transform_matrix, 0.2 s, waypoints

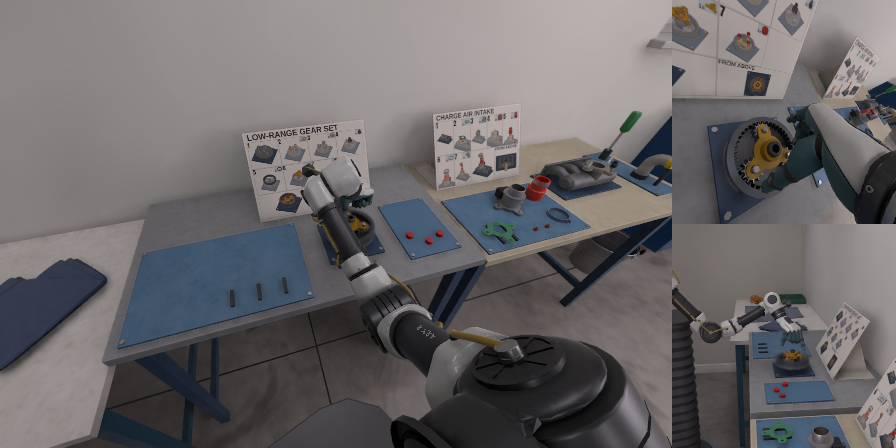R 552 -419 109, 1 0 -100, 51 -86 1, 71, tips 15 -12 123, 15 105 124, 6 43 75, -10 40 66, -22 39 60. Base. Head -33 43. Camera 67 -49 640, 60 -40 -69, -54 -84 0
matrix: 0.858 0.513 0.013 0.552 0.513 -0.858 0.001 -0.419 0.011 0.006 -1.000 0.109; gripper: 0.071; thumb: 0.015 -0.012 0.123; index: 0.015 0.105 0.124; middle: 0.006 0.043 0.075; ring: -0.010 0.040 0.066; little: -0.022 0.039 0.060
base: 0.000 0.000 0.000
head: -0.575 0.752

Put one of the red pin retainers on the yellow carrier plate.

matrix: 0.900 0.434 0.041 0.537 0.434 -0.901 0.012 -0.443 0.043 0.007 -0.999 0.108; gripper: 0.045; thumb: 0.015 0.006 0.124; index: 0.015 0.087 0.125; little: -0.021 0.039 0.060
base: 0.000 -0.001 0.000
